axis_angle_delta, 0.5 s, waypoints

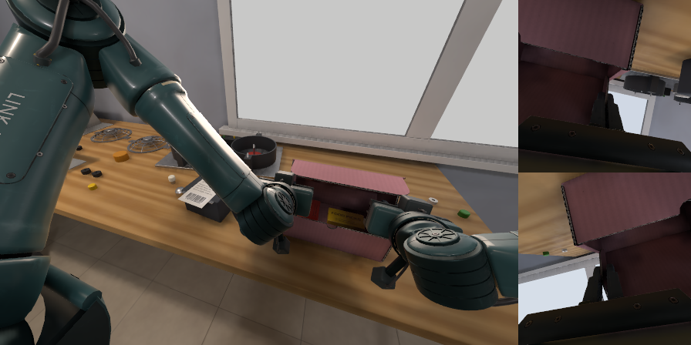R 481 -117 919, 91 -2 -40, 4 100 4, 9. L 482 92 919, 91 1 -40, -2 100 -1, 2. Base. Head 21 33. Camera 112 31 1197, 78 30 -55, 35 -94 0

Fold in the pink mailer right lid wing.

right position: -1.6 0.0 -1.2; rotation: -0.95 0.20 0.25 1.0; gripper: 1.6
left position: -0.1 0.0 -0.2; rotation: -0.51 0.86 0.03 0.8; gripper: 0.0
base: 0.0 0.0 0.0
head: -0.1 0.0
